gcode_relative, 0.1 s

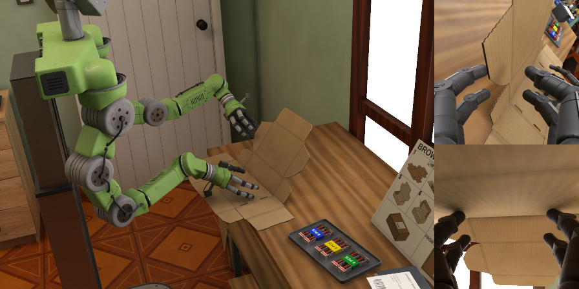R 518 -37 810, 85 5 -52, -6 100 0, 105, tips 19 -61 147, 18 60 147, -18 60 146, -18 -60 147. L 615 171 900, 29 -78 -55, -62 -59 52, 46, tips 18 31 147, 18 -31 147, -18 -31 147, -18 31 147. Base. Camera 40 -1624 1842, 21 86 -46, 96 -28 -8

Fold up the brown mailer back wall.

T1 G91 G1 X0.0 Y0.0 Z0.0 A0.0 B0.0 C0.0 S103.4
T1 M100 (index) 0.0 1.0 0.2
T2 G91 G1 X-7.8 Y0.3 Z-1.0 A1.4 B-1.9 C-3.2 S39.1
T2 M100 (index) 0.0 -2.5 1.3
T2 M100 (middle) 0.0 -2.9 1.4
T2 M100 (ring) 0.0 2.8 1.3
